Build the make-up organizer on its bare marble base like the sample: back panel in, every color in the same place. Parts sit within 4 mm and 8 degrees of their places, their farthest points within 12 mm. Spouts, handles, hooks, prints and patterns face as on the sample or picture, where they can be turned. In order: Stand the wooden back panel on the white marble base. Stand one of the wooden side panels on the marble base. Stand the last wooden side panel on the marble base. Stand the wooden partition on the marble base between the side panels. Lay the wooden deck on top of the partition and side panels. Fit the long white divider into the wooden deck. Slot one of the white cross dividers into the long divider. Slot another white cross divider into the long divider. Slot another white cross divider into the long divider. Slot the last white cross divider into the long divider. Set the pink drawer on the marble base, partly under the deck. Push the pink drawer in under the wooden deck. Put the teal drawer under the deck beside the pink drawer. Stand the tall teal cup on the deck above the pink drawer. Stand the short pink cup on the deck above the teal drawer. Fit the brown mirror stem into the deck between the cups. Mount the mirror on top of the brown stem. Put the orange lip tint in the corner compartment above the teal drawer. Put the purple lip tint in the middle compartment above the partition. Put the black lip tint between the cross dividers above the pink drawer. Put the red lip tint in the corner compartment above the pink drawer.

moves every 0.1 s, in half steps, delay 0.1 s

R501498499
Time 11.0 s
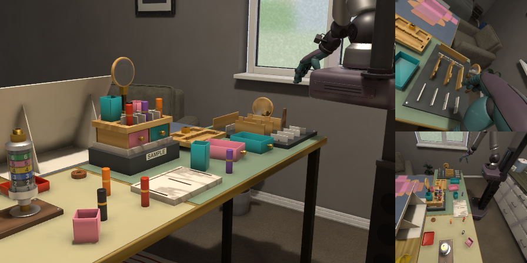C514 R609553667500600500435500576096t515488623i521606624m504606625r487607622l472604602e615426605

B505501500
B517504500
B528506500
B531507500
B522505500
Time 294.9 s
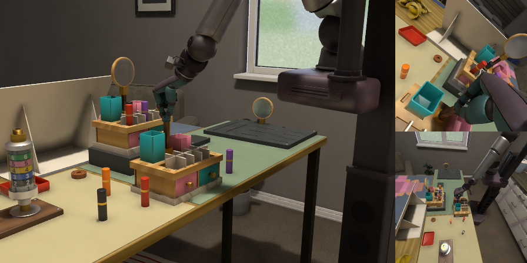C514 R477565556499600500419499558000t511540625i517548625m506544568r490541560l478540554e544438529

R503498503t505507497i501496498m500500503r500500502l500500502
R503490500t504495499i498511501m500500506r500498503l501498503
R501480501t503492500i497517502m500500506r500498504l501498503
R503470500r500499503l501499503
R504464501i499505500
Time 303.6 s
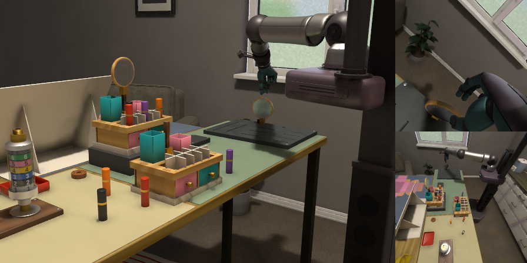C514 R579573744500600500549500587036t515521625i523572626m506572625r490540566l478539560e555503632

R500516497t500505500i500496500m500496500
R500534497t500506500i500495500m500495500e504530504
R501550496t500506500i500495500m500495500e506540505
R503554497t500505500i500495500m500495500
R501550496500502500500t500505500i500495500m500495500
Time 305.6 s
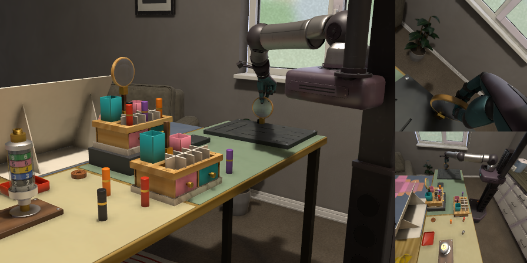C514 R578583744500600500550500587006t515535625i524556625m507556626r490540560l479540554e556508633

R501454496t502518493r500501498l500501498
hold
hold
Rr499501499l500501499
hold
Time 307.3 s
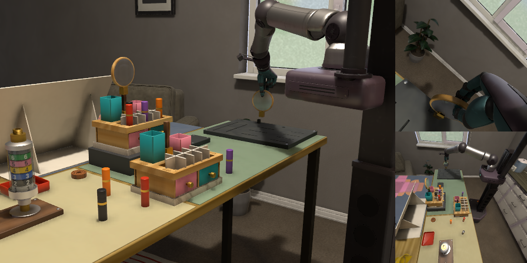C514 R579576744500600500550500587006t515535624i524556625m507556626r490543556l478541551e565488637

Re542472514
Re545476517
R500482494e536468509
R494460486500498500500
R483436465500496500500
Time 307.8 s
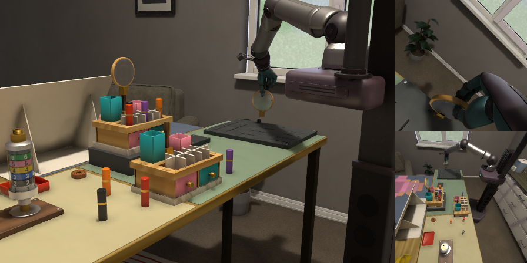C514 R579575743500600500550500587006t515535624i524556625m507556626r490543556l478541551e571483639

R468426438500492500500
R453428410500488500500
R443436390500482500500
R437446379500478500500
R436456372499474499500
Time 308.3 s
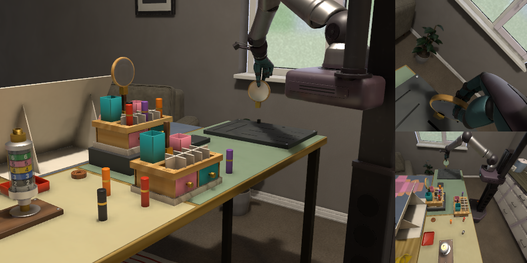C514 R569561726500600500541500591006t515535624i524556625m507556626r490543556l478541551e565460626

R434462371499472499500
R433468370499470499500
R433470370500470500500
R433472370500470500500
R433472370500470500500
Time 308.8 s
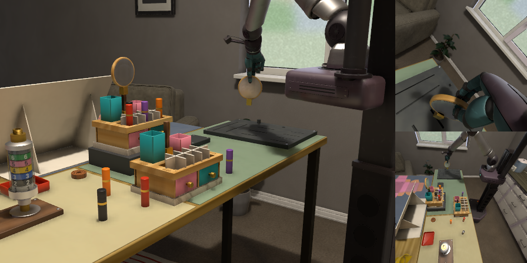C514 R555554700501600501521499598006t515535624i524556625m507556626r490543556l478541551e559444606

R434472371499470499500t503518494m499491495
R434472371499470499500
R434472371499470499500
R435474369500470500500
R434474371500470500500
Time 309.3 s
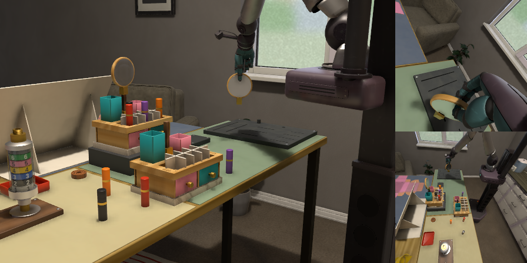C514 R542549676501600501502499600006t516535624i524556625m507556625r490543556l478541551e557436589

R434474371500470500500
R434472371500470500500
R434472371500470500500
R434472371499470499500
R434472371497470500500e538474424
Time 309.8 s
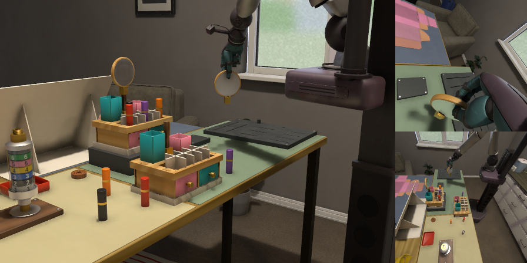C514 R528544650501600502481498598006t516535624i524556625m507556625r490543556l478541551e559430568

R436472372499470501500e544476429
R437472371500470500500e546480433
R437474371500470500500
R434472371500470500500
R434472371500470500500
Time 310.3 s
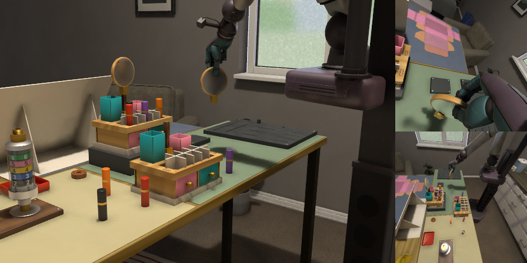C514 R513538621501600502459499591006t516535624i524556625m507556625r490543556l478541551e569425550

R436472372500470500500
R434472371500470500500
R434472371500470500500
R434472371500470500500
R434474371500470500500
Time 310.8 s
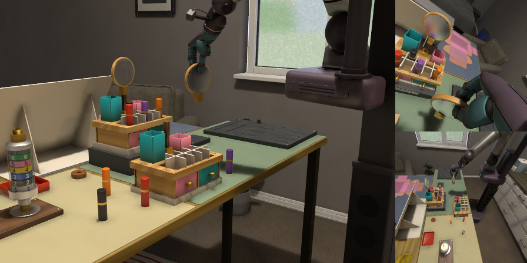C514 R498533595501600503440498580006t516535624i524556625m507556625r490543556l478541551e576423542

R434476371500470500500
R435482369500470500500
R435490369500474500500
R438504375499480501500
R442522386499486501500
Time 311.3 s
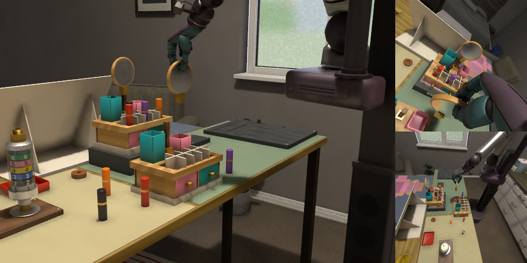C514 R484530568500600503426498567006t516535625i524555625m507556625r490543556l478541551e576425537

R455540410
R472552442
R487546469500498500500
R497530489t502519493i498492497m499493497
hold
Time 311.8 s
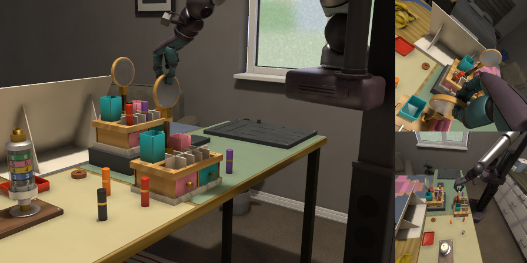C514 R478539556501600503424498564006t516535625i524555625m507556625r490543556l478541551e569431529

hold
hold
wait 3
R504498504
hold
hold
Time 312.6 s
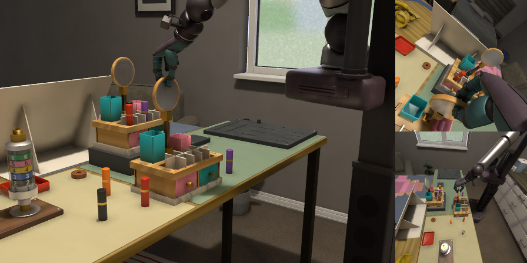C514 R478539556500600503424498564006t516535625i524556625m507556625r490543556l478541551e568431528

hold
hold
R503498500500498500500
R503496500499494501500
R503498500
R503500500499494501500
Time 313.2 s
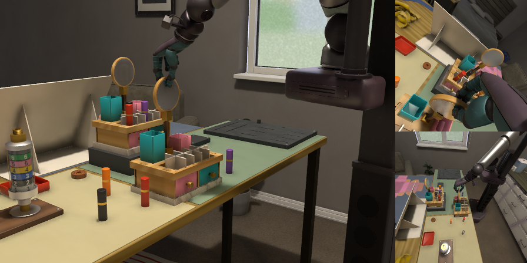C514 R478539556500600503422498563006t516535625i524556625m507556625r490543556l478541551e568431529

R501502499
R501502499
R503504500
R501504501
R501506501
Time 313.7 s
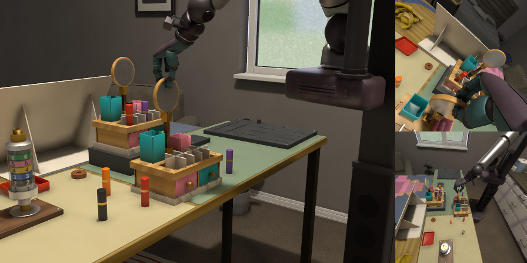C514 R478540556500600503421498562006t516535625i524556625m507556625r490543556l478541551e568431529

R501508501t501519493
R503512500
R503498500
hold
hold
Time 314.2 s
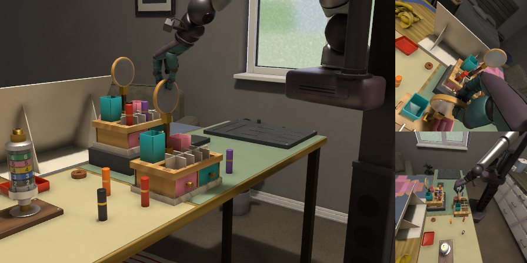C514 R478541556500600503421498562006t516535624i524556625m507556625r490543556l478541551e567432529

hold
hold
hold
R503492500
R503486500
hold
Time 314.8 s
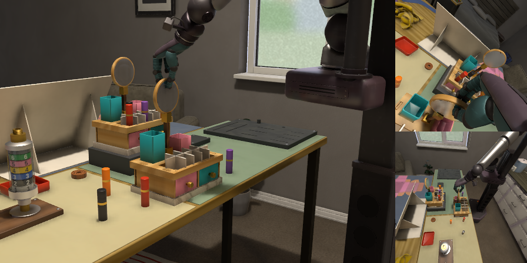C514 R478540556500600503421498562006t516535624i524556625m507556625r490543556l478541551e568431529

hold
hold
hold
R503496503501502501500
hold
R503498503504504501500
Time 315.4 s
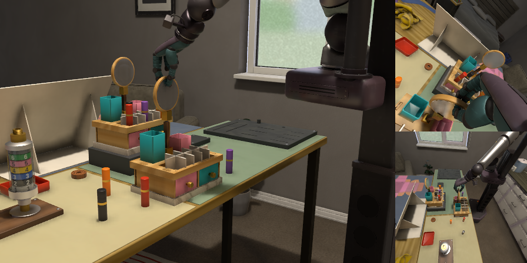C514 R478539556500600503421498562006t516535624i524556625m507556625r490543556l478541551e569431529

R503500503
R501502501
R501504501
R503504500
R503506500
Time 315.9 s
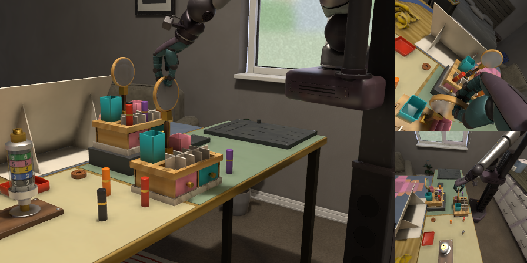C514 R478540556499600505422496563006t516535624i524556625m507556625r490543556l478541551e568432527

R503506500
R503508500
R503510500
R504510501
R504512501
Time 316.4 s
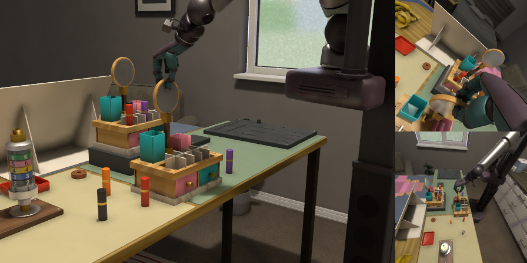C514 R478541556499600505422496563006t516535624i524556625m507556625r490543556l478541551e568432526

R501512501
R501514501
R501514501
R503514500
R503514500
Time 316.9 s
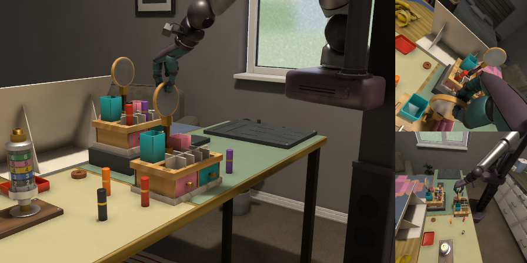C514 R478544556499600505422496563006t516535624i524556625m507556625r490543556l478541551e566434525

R503514500
hold
hold
R503498500
hold
hold
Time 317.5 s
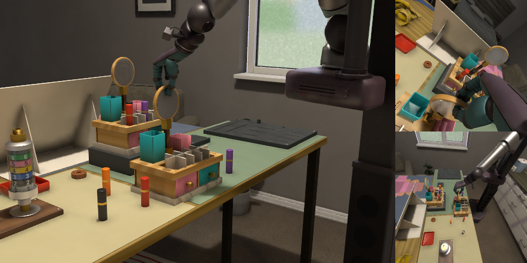C514 R478546556499600505422496563006t516535624i524556625m507556625r490543556l478541551e565435524

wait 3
Rt500517494i498493498m499494498
Rt500508498i499497499m500497499
Rt500499500i500501500m500501500
R503500503t500497500i500502500m500502500
Rt500496500i500504500m500504500
Rt500488500i501513500m500514500r500499502l500499502
Rt500482500i500520500m500519500r500500504l500499503
Rt500486500m500516500r500499504l501497504
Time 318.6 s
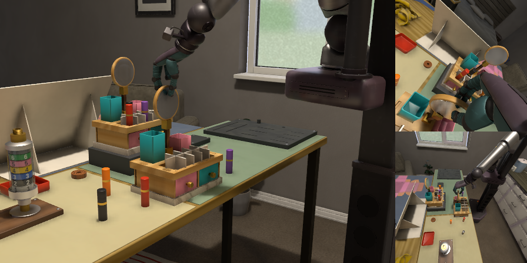C514 R478546556499600505422496563031t515523625i524569626m507570626r490542558l478541553e565435524

Rr500498506l501499505
hold
Rm499501500r500500503l500500503
Rr500500502
Rr500500502l500500502
R503482500
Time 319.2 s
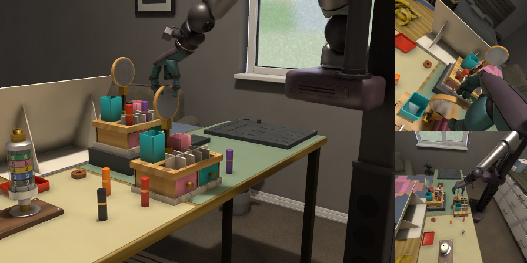C514 R478546556499600505422496563048t515515625i524578626m506578626r490541565l478539559e565435524

R500462500
R481450488
R455452475499498501500
R425474458
R403504446497496500500
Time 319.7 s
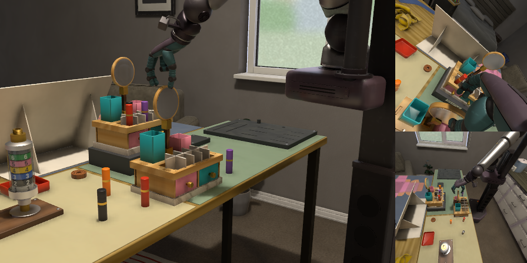C514 R474539554499600504422496563048t515515625i524578626m506578626r490541566l478539560e567433527

R393532439
R390550439496496499500
R397566443497496500500
R406578448497494500500
R418594454496494502500
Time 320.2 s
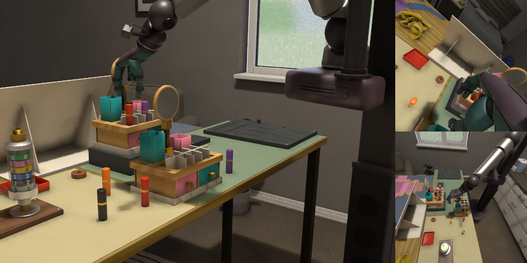C514 R450549541500600503420498560048t515515625i524578626m506578626r490541566l478539560e548448524

R431608460
R445620468496496502500
R459628476497496500500
R474628484497496500500
R485624489
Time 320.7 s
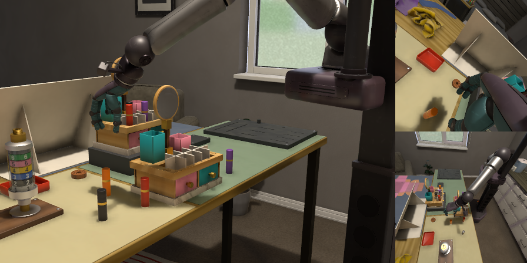C514 R438573534500600501418500558048t515515625i524578626m506578626r490541566l478539560e535470522

R493606493
R497586497499498501500
R500556500
hold
hold
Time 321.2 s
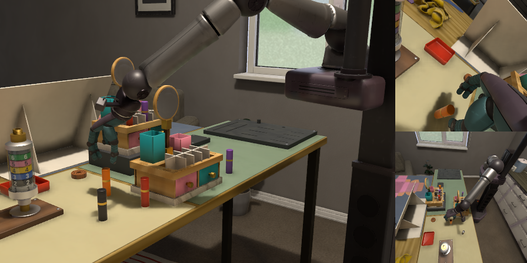C514 R437590533500600500418500557048t515515625i524578626m506578626r490541566l478539560e531483521

hold
hold
R503522497t500506500i500494500m500494500
R503544497
R504556496i500494500m500494500
R503548497t500505500i500494500m500494500
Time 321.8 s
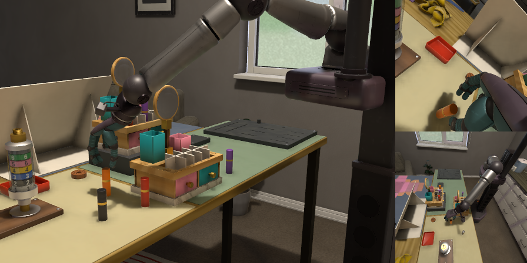C514 R437593533500600500418500557040t515519625i524574626m506574626r490541566l478539560e530485521

R503530497t500505500i500494500m500494500
R503516500t500505500i500494500m500494500
Rt499506500i500494500m500494500
Rt499506500i500494500m500494500
Rt500506500i500494500m500494500
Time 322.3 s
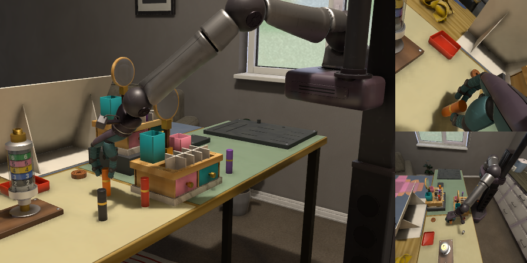C514 R437600533500600500418500557024t515526625i524565626m506565626r490541566l478539560e530491520

Rt500506500i500494500m500494500
Rt500501499i500494499m500499499
Rt500506498i499498499m500497498
Rt501512496i499497498m500495497r500500499l501500498
Rt502516496i499496498m500493497r500500497
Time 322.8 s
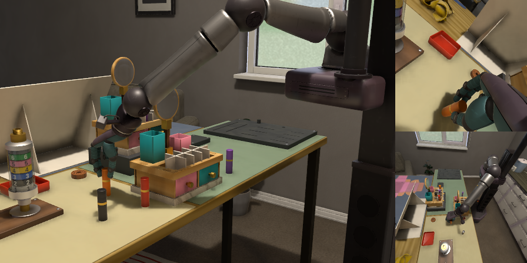C514 R437600533500600500418500557016t515529625i524559626m506561626r490541566l478539560e530491520

Rt501512497m500494498l501500497
R503496500r500500497
R503488500r500500497l501500497
R503478500
R503470500r500500497l500500498
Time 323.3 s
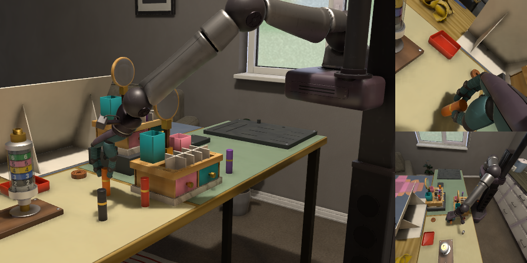C514 R437599533500600500418500557015t515530625i524560625m506562626r490540561l479539556e530490520

R503466500l500500498
R503472500r500501497l500500498
hold
Rl500501498
Rr499501498
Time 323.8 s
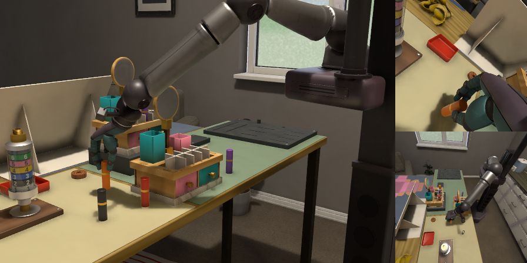C514 R437594533500600500418500557015t515530625i524560625m506561626r491541558l479539553e530486520

hold
hold
R503472500r500501499l500501499
R506446500500504500500
R511412497501508501500
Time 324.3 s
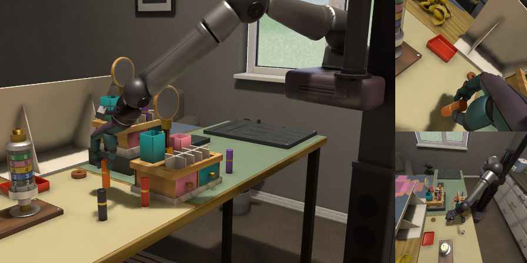C514 R437591533500600500418500557015t515530625i524560625m506561626r490542556l478541551e531484520

R522394496501514501500
R539382490501520501500
R560384485501526499500
R584400480501528499500
R605420475501528499500t501513497i498494498m500493497
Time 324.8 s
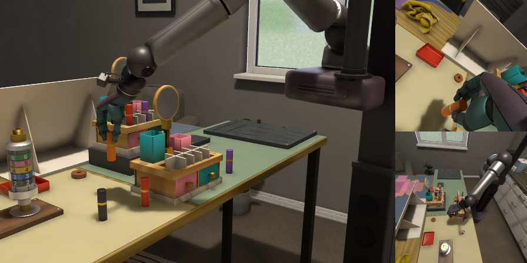C514 R443571531499600500425499566015t515530625i524560625m506562626r490543556l478541551e538470517

R621446473501528499500t501514496i498493498m500492497
R632464475501530499500t501515496
R637478488501530499500
R637482502501530499500e581450469
R635484524501528499500e574450484
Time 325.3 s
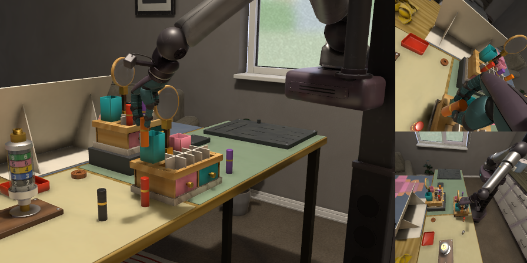C514 R468562526500600501440499580015t515531625i524560626m507561626r490543556l478541551e555456508

R629486546501528499500e560442509
R620486567501528499500e540436534
R611488583501530499500e523434554
R603492595501528499500e516444553
R596502600501528499500t500512497i499494498e508456551
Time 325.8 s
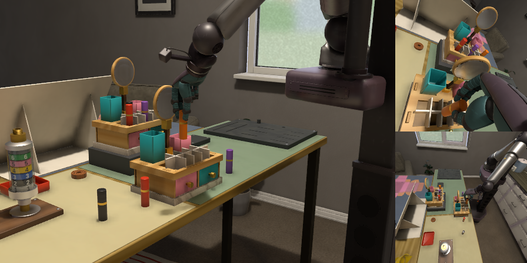C514 R493559538500600502458499591015t515531625i524560626m507561626r490543556l478541551e567444510

R584518592501522499500t500510497i499495498m499493497e498478531
R572536578501516499500e488500510
R549550553e480520489
R528554531t501511497m500494498e474532478
R513538512500502500500
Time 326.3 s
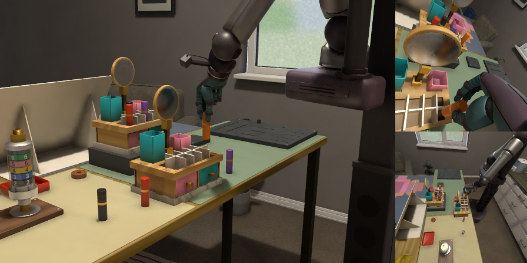C514 R507565554501600502469498595015t515530625i524559625m506561626r490543556l478541551e567440515

hold
R504506501
hold
R501500501
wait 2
R501510501
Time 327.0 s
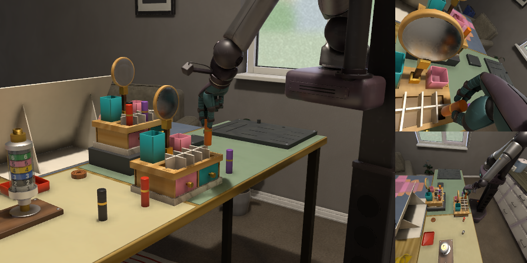C514 R508569554501600502470498595015t515530625i524559625m506561626r490543556l478541551e564443513

R501520501499500499500
R501532501
R500540503
R501540501
R501538501
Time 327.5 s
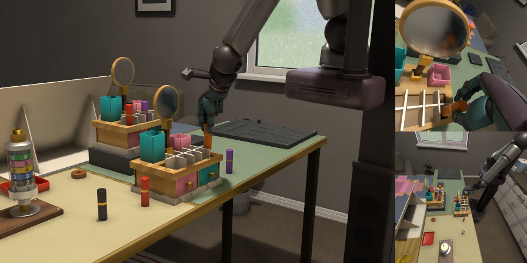C514 R508573555502600502470499595015t515530625i524559625m506561626r490543556l478541551e561446512

R501530501
R501524501
R501518501
R503512500t500511497i500496499
hold
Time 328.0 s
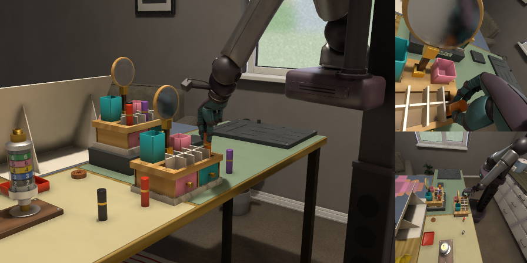C514 R508579555502600501470499595015t515530625i524559625m506561626r490543556l478541551e558452509

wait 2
Rt500506499i499498500m500497499
Rt500499500i499500500m500499500
Rt500498500i500502500m500502500
Rt500496500i500504500m500504500
Rt500491500i500512500m500512500r500499502l500499501
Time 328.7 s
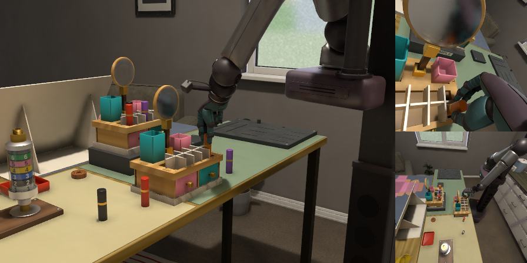C514 R508580554502600501470499595018t515528625i524560626m506562626r490543556l478541551e558452508

Rt500486500i500517500m500517499r500498506l500499503
Rt500490499m500513499r500499505l501498506
Ri500507500m500506500r500499503l500500504
Rt500499500m500501500r500500502l500500502
Rm500499500r500500502l500500502
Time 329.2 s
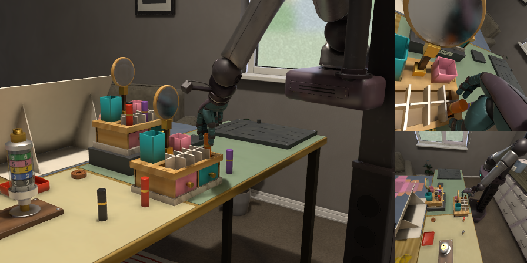C514 R508580554502600501470499595048t515515624i524578626m506579626r490541561l478540556e558453508

R503486503r500500502
R503466503r500500502
R510454515500506500500r500500502l501500502
R527458536500520500500r500500502
R539476555500532500500r500500502
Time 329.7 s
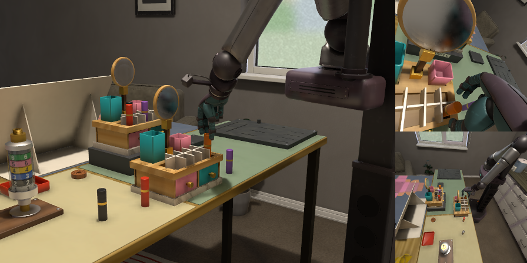C514 R509575556502600501472499596048t515515625i524578626m506578625r490541564l479539558e560449510

R546496565499542501500l500500501
R545512566499546501500
R548522566500548503500
R548528566500548503500
R546532565500548503500e452524529
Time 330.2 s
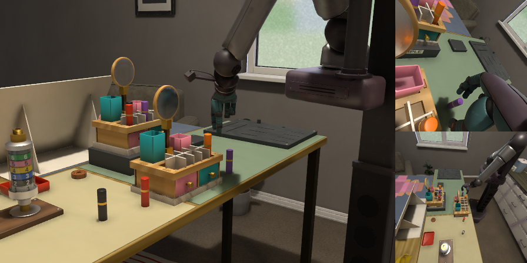C514 R518576570501600500504500600048t515515625i524578626m506578625r490541566l479539560e555448515

R545538563500546503500
R545544561499544501500
R539552552500536500500
R528556537
R518548522500510500500
